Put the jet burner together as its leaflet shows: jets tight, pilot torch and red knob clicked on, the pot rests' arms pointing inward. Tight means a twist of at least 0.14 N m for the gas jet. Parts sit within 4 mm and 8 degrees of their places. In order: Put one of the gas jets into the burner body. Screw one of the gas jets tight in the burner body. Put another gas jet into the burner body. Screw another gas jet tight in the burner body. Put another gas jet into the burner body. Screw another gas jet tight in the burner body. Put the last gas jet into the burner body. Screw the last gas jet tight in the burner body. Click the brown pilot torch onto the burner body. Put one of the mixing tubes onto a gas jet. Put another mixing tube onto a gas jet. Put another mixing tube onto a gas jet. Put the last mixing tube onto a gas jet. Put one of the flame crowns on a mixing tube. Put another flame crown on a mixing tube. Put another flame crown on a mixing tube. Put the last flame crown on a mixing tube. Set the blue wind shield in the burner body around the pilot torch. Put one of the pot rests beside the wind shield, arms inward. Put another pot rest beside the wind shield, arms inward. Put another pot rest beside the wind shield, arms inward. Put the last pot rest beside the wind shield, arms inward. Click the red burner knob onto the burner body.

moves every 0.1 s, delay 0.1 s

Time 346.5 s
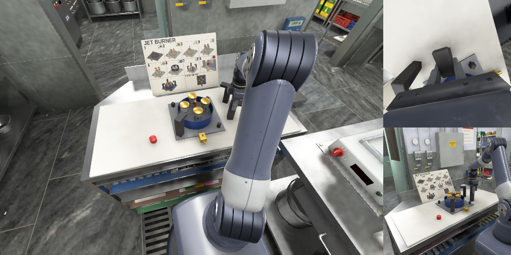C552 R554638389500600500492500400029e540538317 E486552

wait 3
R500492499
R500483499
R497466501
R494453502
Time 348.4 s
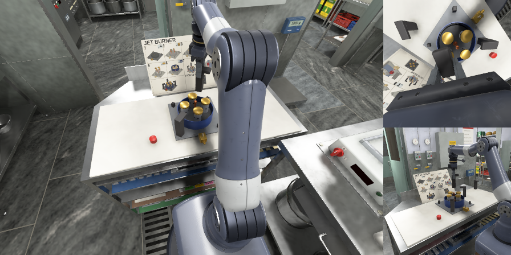C552 R510600401500600500465500406030e523538318 E486552

R452512511500508501500
R456519510500508501500
R463528508500508500500
R470534506500506500500
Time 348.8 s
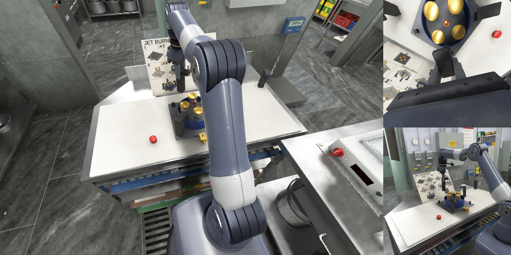C552 R489606407500600500453500412030e514546326 E486552

R481536505500504500500
R491533502
R497524500
R500513499
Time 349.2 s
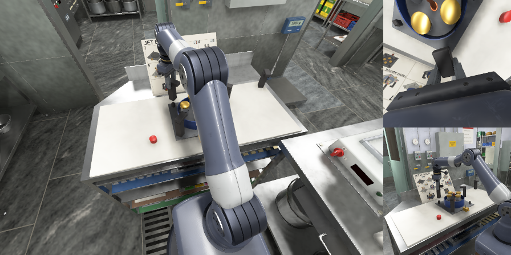C552 R479623409500600500447500415030e508552331 E486552

R501504499
R501500499
hold
hold
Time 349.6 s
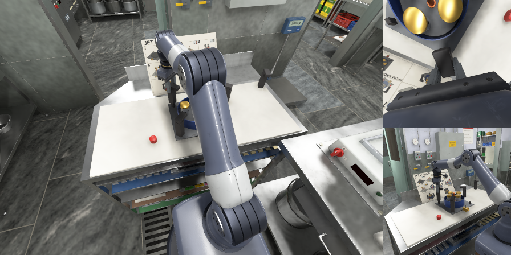C552 R478627409500600500447500415030e508552331 E486552

hold
hold
R502497499
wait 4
R501499499
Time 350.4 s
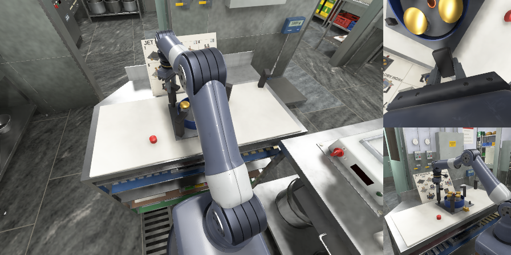C552 R479627409500600500447500415030e508552331 E486552

R501501499
R501502499
R501502499
R501503499
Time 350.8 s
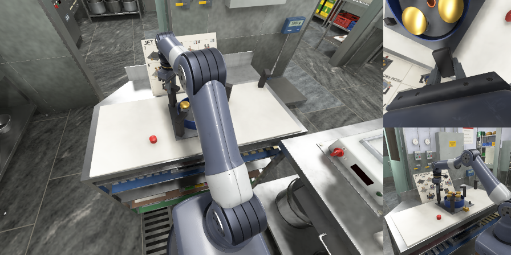C552 R479629409500600500447500415030e508553332 E486552

R501503498
R501503498
R501502499
R501503500
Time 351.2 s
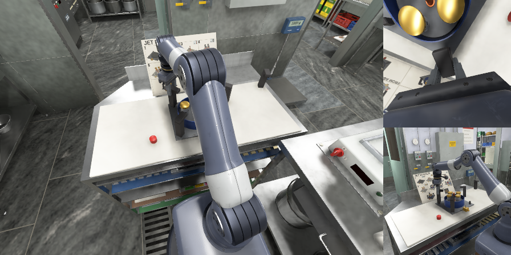C552 R479631409500600500447500415030e508553332 E486552

R501503499
R501502499
R501502499
R501503499
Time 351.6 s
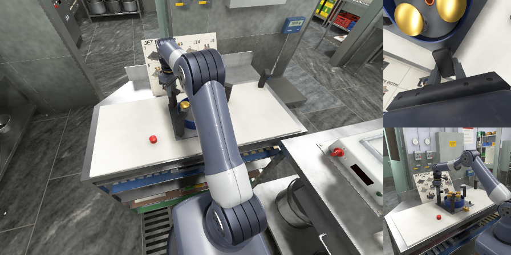C552 R479634409500600500447500415030e507553332 E486552

R501503499
R501501499
hold
hold
R501497499
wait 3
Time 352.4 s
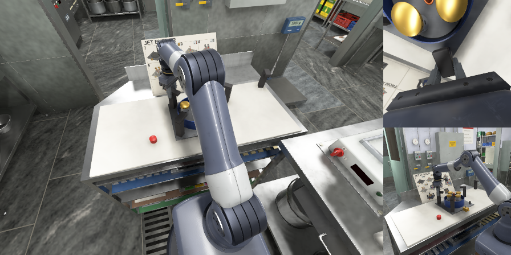C552 R479635409500600500447500415030e507554333 E486552

R501499499500500500510
R501499499500500500509
hold
hold
R501499500
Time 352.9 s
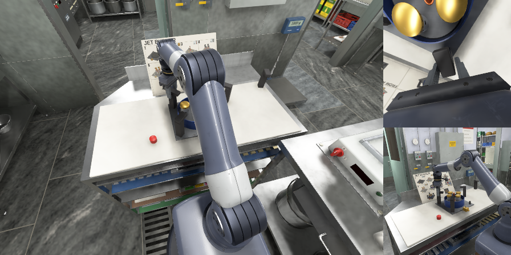C552 R479635409500600500447500415039e507554333 E486552

R501493500
R501485499
R502471498
R506459500500500501509
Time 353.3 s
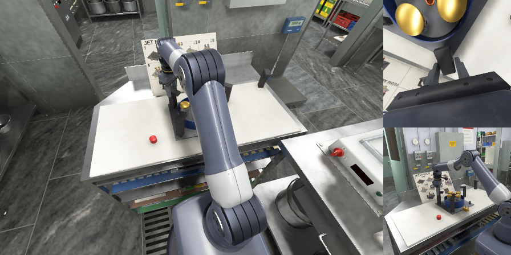C552 R479632409500600500447500415039e507553332 E486552

R520460502
R535469505500499500500
R546481507
R551491508500498500500
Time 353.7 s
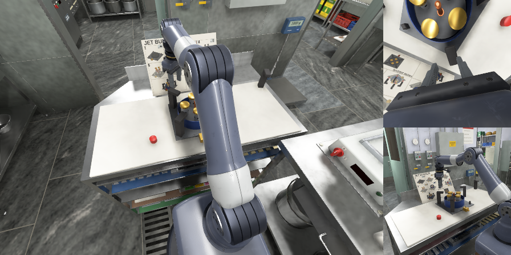C552 R487616411499600500448500415048e512550330 E486552

R553497507500498500500
R553499507500498499500
R552501508
R552502508501498500500
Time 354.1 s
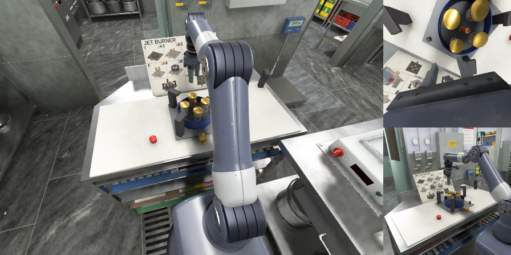C552 R509614414500600500450500413048e522548331 E486552

R553503508
R552504507500498500500
R551507508
R550510507500499499500
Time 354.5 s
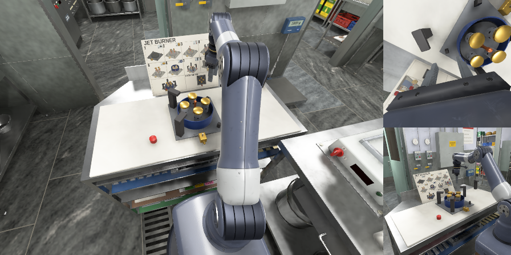C552 R532616417499600500452500412048e531550333 E486552

R543514506
R534517505
R521516502
R509512500
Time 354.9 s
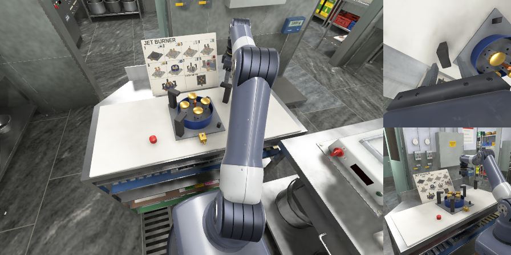C552 R551622420500600500453500412048e540554337 E486552

R502506499
hold
R500499499
hold
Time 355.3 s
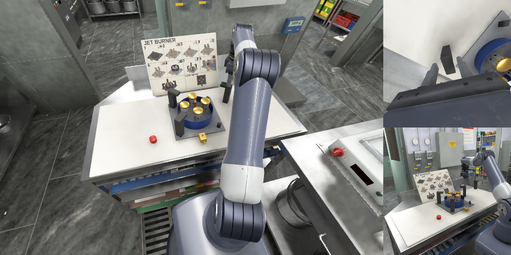C552 R553626420500600500453500412048e541555338 E486552

hold
hold
R499499499
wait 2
R500499499
hold
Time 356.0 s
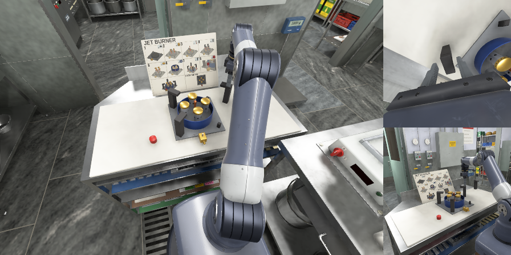C552 R553626420500600500453500412048e541555338 E486552

hold
R500507500
R500516501
R500522500
R500522499
R500518498
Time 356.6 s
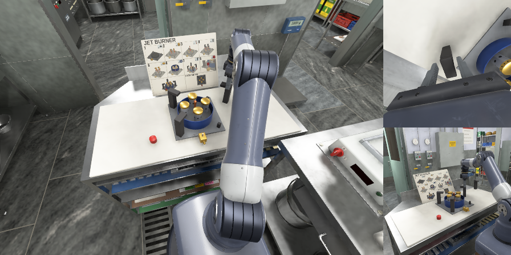C552 R553632421500600500453500412048e541557339 E486552

R500513498
R500505499
hold
hold
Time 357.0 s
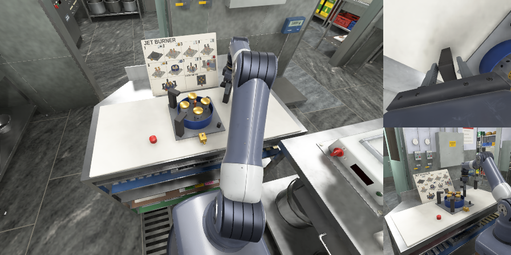C552 R553638421500600500453500412048e541558340 E486552

R500499499500500500460
R500499499500500500460
R500499499500500500460
R501499499500500500462
hold
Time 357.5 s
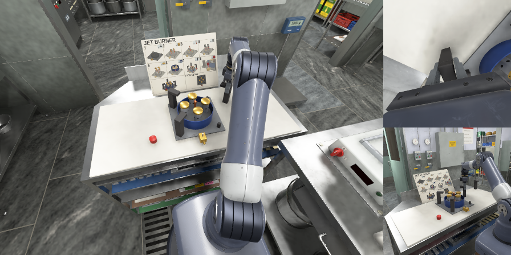C552 R553638421500600500453500412030e541558340 E486552

hold
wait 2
R500492498
R499484495
R495473485501500500500
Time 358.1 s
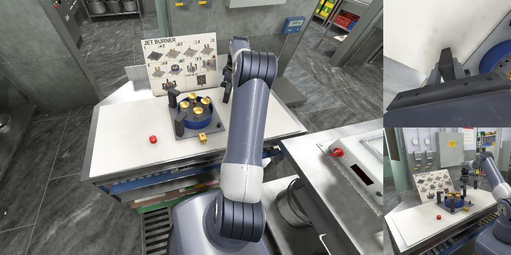C552 R553637420500600499453499412030e541558339 E486552

R492467473
R488471462501502500500
R486481455
R485491453499502501500
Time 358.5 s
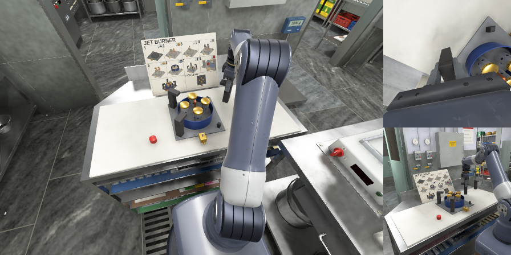C552 R548626408500600501452501412030e538546328 E486552

R485495453499503501500
R485497452500503500500
R486498451500503500500
R487500455
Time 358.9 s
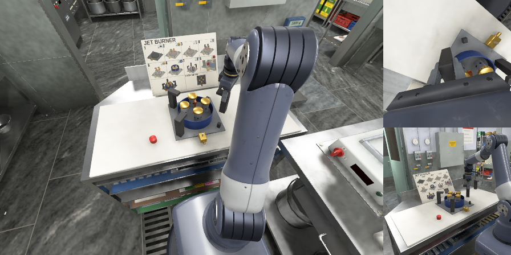C552 R541625387500600501449501414030e535534311 E486552

R489501463
R493502475
R496502486
R498501494500501500500
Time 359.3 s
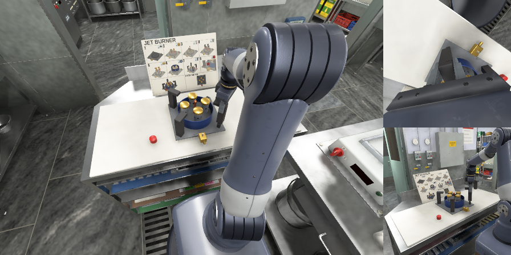C552 R537627373500600500448500415030e533529299 E486552

hold
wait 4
R501498500
hold
hold
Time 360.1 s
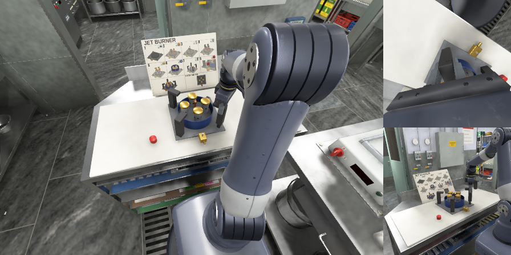C552 R537627373500600500447500415030e532529298 E486552

hold
R500499499
R500500498
R500501497
R500502498
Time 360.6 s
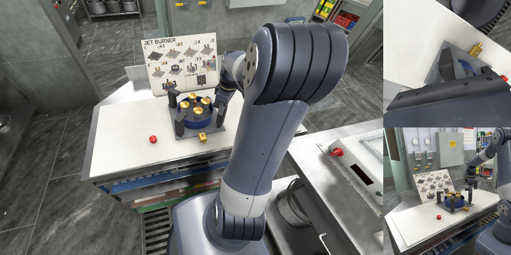C552 R537628372500600500447500415030e532529298 E486552

R501503499
R501503500
R501503499
R501503499
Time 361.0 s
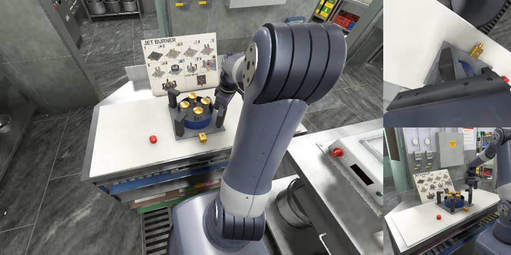C552 R537630372499600501447500415030e533529299 E486552

R501504499
R501504499
R501503499
R501503499
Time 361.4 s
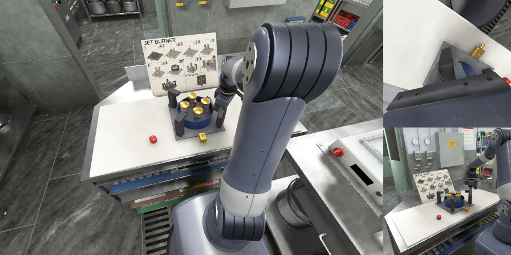C552 R537633372499600501447500415030e533529300 E486552

R501504499
R501504499
R501503499
R501501498
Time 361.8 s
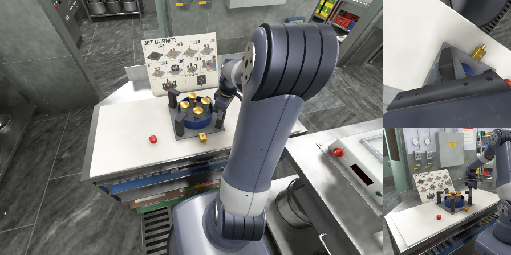C552 R537635373499600501447500415030e533530302 E486552

hold
hold
R501498499500500500500
hold
hold
hold
R500498499500500500500
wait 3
R501499499500500500510
R501499499500500500509
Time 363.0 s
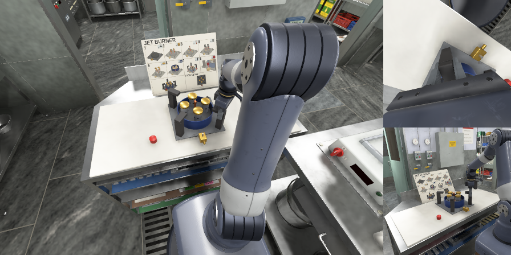C552 R537635372499600501447500415030e533530302 E486552

hold
R500500500
R500500500
R500497499
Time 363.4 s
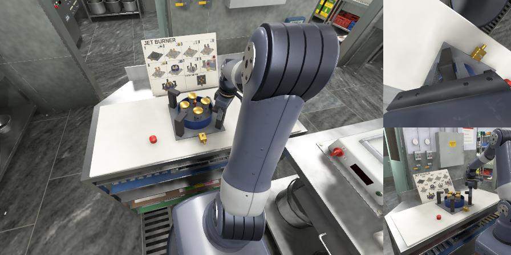C552 R537635373499600501447500415039e533530302 E486552

R500491499
R500480499
R500470499499500499500
R500467499
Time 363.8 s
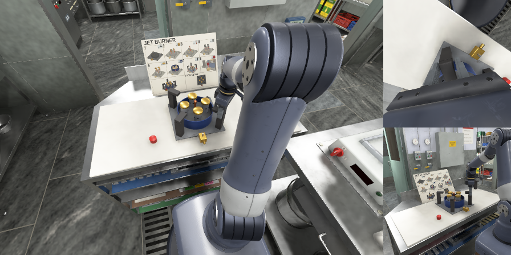C552 R537631372499600501447500415039e533529299 E486552

R500469500500500500500
R501476500
R501486499
R500493500
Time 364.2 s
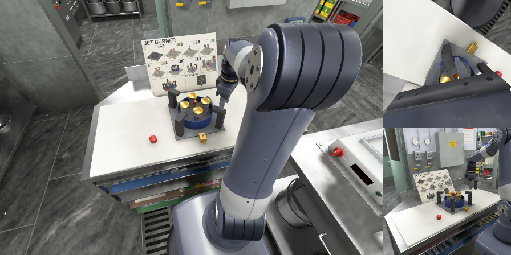C552 R537618372500600501447500415039e532527294 E486552

R500497500
hold
hold
B501497500
B504488499
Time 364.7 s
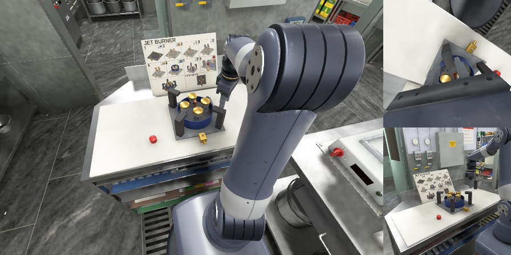C552 R537616372500600500447500415039e532527294 E486552

B509477497
B510473496
B508479497
hold
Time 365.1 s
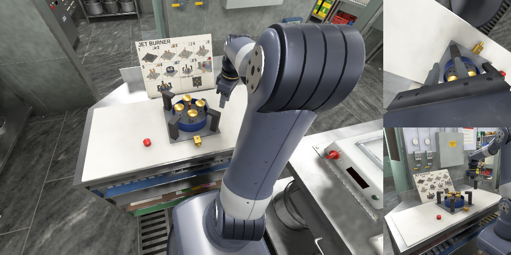C552 R537616372500600500447500415039e532527293 E486552

hold
hold
hold
hold
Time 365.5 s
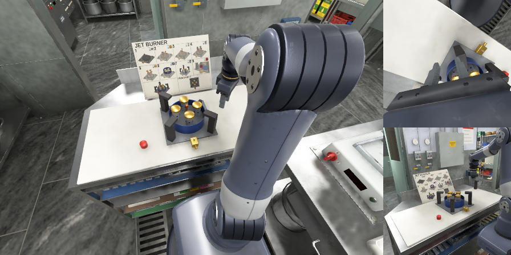C552 R537616372500600500447500415039e532527294 E486552

R504498504
R510496510500499500509
R519496521499495499500
R528498531499489497500
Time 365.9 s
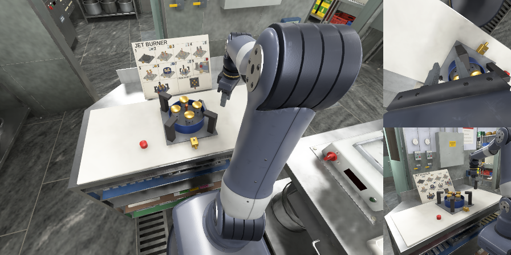C552 R539615375500600500447500415041e533528295 E486552

R532499535498481495500
R533499534498475493500
R531500533499473492500
R530500532499472491500
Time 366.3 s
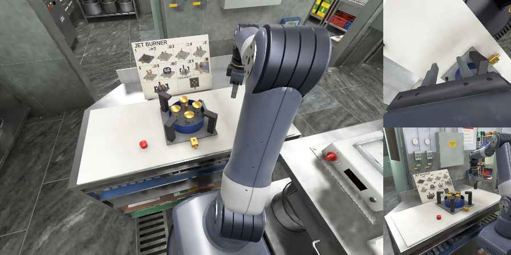C552 R552614389507600498472500404048e536533309 E486552

R528499531500472491500
R527499531501472491500
R526499530502472492500
R526499529503472492500
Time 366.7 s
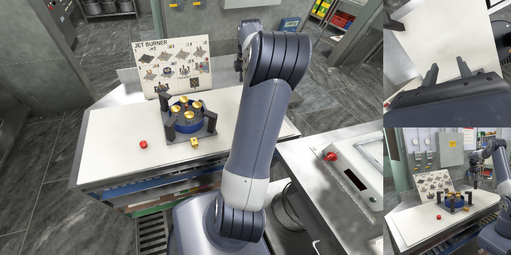C552 R565614403520598502514500401048e539539320 E486552

R526498529504472492500
R524499530505472492500
R524498530506472493500
R524498531506472493500
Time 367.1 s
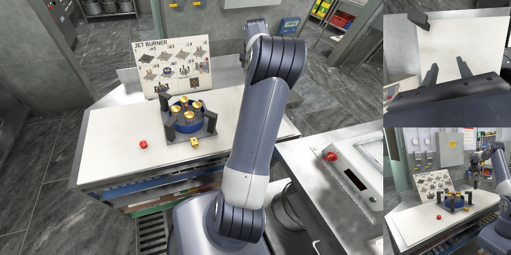C552 R576614416526595517553500415048e543543325 E486552

R525498531507472494500
R525500532507471495500
R525500533508472495500
R525501535509472496500
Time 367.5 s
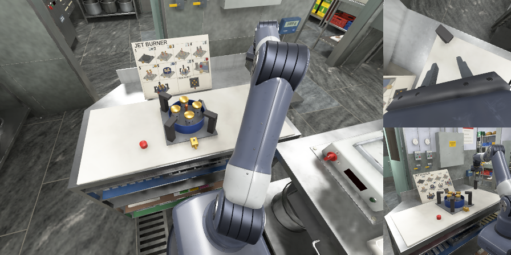C552 R587614430523591536584500445048e549548329 E486552

R526504536508473497500
R527508536508474498500
R523514530506482499500
R518519522504491500500
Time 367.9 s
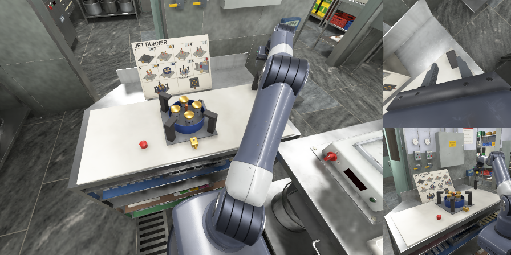C552 R598616446509585552599500484048e560561337 E486552

R509518512
R503513504
R500504500
hold
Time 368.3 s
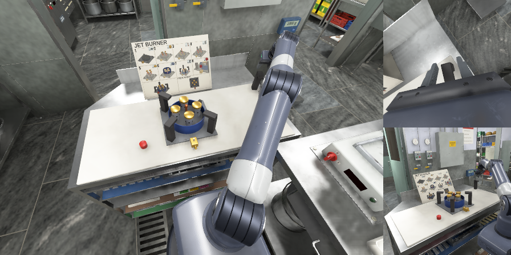C552 R604624452504583556600500492048e565573343 E486552

hold
R499499499
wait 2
R499498498
hold
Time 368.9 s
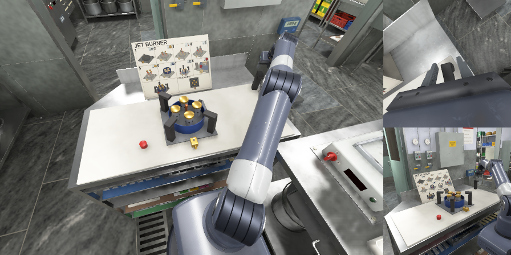C552 R603625452504583556600500492048e565573343 E486552

hold
R499499499
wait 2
R499496498
R499494498
R496495497500501500500
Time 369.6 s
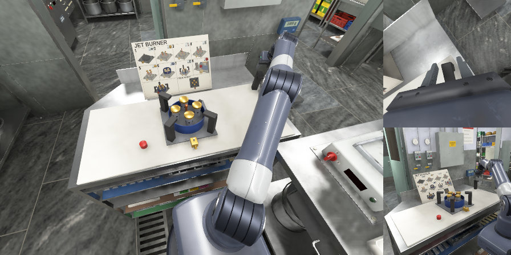C552 R603624452504583556600500492048e564572343 E486552

R494498497
R495501497
R498504498500501500500
hold
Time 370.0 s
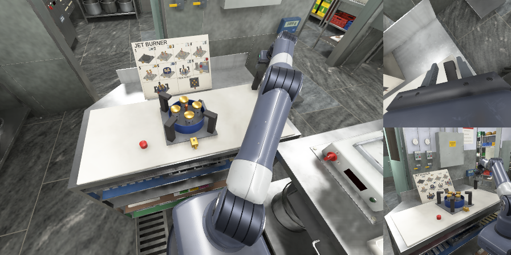C552 R601624451505583555600500491048e563570342 E486552

hold
R500499499
hold
R500501499
R500507499
R500515499
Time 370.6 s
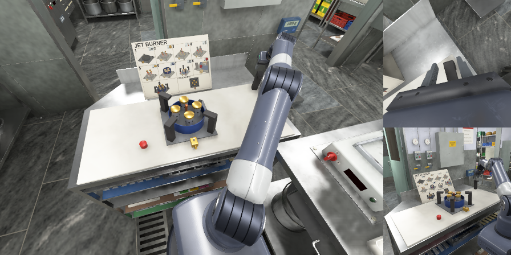C552 R601624451505583556600500490048e563570342 E486552

R500521499
R500522499
R500518498
R500512498
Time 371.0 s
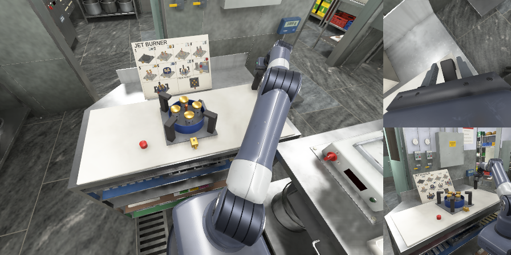C552 R601633451505583555600500490048e564572343 E486552

R500505499
hold
hold
R499499499500500500460
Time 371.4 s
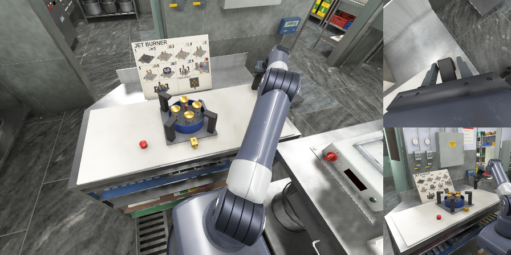C552 R601637451505583555600500490048e564572343 E486552

R499499499500500500460
R500499499500500500460
R500498498500500500465
hold
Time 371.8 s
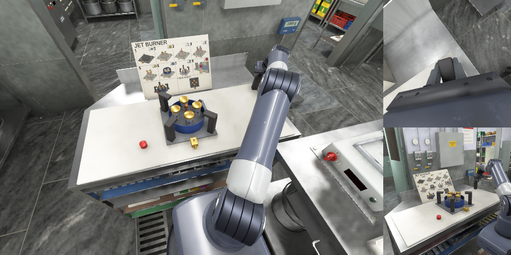C552 R601637451505583555600500490030e564573343 E486552

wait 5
R500498498
hold
hold
R498491497
R493483495
